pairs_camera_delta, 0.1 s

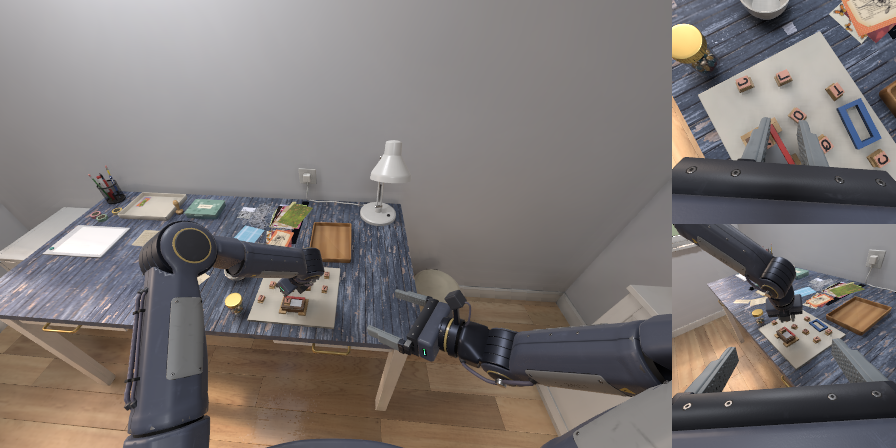R 114 193 583, -75 -11 65, 62 -46 64, 110. L -155 202 862, -39 45 81, 65 -49 58, 31. Camera 795, 0 -76 -65

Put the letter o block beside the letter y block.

R: position x=+0 y=+0 z=+0 rotation rx=+0.1 ry=+0.0 rz=+0.0 | L: position x=-2 y=-9 z=+15 rotation rx=+0.0 ry=+15.9 rz=+12.9
